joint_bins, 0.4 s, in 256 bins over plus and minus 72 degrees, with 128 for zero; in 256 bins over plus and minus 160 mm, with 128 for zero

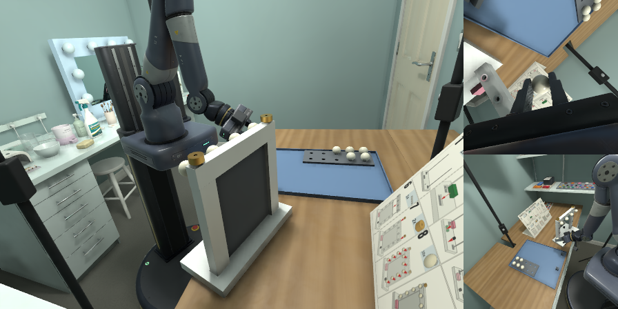R joints -9 37 136 -17 -49 -147, 430 108 176, 75 34 -57, -9 90 42, 28. Torso joints 580. Base. Camera 843 -413 454, -66 62 -43, 72 68 -12

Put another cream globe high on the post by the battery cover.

158 148 133 116 82 119 1 128 128 128 128
